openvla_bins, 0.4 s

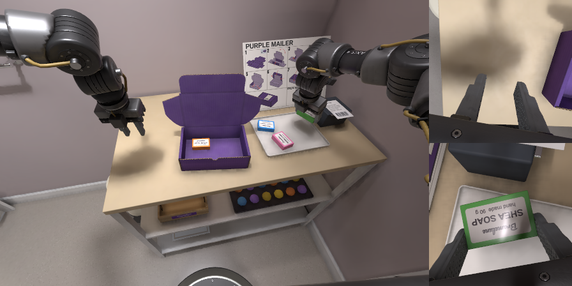R 382 -119 755, 36 40 85, 60 59 -53, 79. L -250 -36 572, 0 52 85, 100 -4 3, 36. Base. Head -4 49. Camera 1408, 0 -66 -75

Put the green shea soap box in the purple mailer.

79 131 80 128 95 95 161 128 128 128 128 128 128 84 128 128 128 128 128
